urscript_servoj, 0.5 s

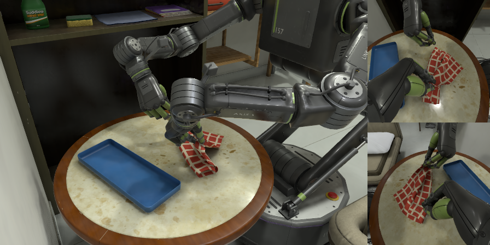R joints 60 16 -49 62 86 -94 -20, 488 -49 656, -56 2 -83, 34 92 -21, 0, tips 15 43 124, 24 50 125, 6 49 125, -9 40 63, -21 40 57. L joints 66 25 -61 61 99 -91 -26, 492 109 659, -56 1 -83, -32 92 23, 0, tips 14 -40 125, 24 -50 126, 6 -52 126, -10 -43 56, -22 -42 51. Torso joints 176. Base. Camera 831 655 1087, -41 -76 -51, -88 48 -1
servoj([1.0476, 0.2758, -0.8471, 1.0790, 1.5067, -1.6353, -0.3470]) # right
rq_move(255) # right
set_thumb([0.015, 0.043, 0.124]) # right
set_index([0.024, 0.050, 0.125]) # right
set_middle([0.006, 0.049, 0.125]) # right
set_ring([-0.009, 0.040, 0.063]) # right
set_little([-0.021, 0.040, 0.057]) # right
servoj([1.1596, 0.4370, -1.0725, 1.0665, 1.7363, -1.5843, -0.4488]) # left
rq_move(255) # left
set_thumb([0.014, -0.040, 0.125]) # left
set_index([0.024, -0.050, 0.126]) # left
set_middle([0.006, -0.052, 0.126]) # left
set_ring([-0.010, -0.043, 0.056]) # left
set_little([-0.022, -0.042, 0.051]) # left
set_torso([0.176])
set_base([0.000, 0.000, 0.0000])

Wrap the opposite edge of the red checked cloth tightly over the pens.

servoj([1.1312, 0.1629, -0.8774, 0.7546, 1.4685, -1.6375, -0.3970]) # right
set_thumb([0.015, 0.045, 0.123]) # right
set_index([0.025, 0.051, 0.125]) # right
set_middle([0.005, 0.050, 0.125]) # right
set_ring([-0.010, 0.041, 0.061]) # right
set_little([-0.021, 0.040, 0.056]) # right
servoj([1.2142, 0.2936, -1.1042, 0.7338, 1.6994, -1.6182, -0.4962]) # left
set_thumb([0.016, -0.059, 0.119]) # left
set_index([0.021, -0.041, 0.122]) # left
set_middle([0.006, -0.044, 0.121]) # left
set_ring([-0.011, -0.042, 0.056]) # left
set_little([-0.021, -0.042, 0.051]) # left
set_base([0.000, 0.000, 0.0002])
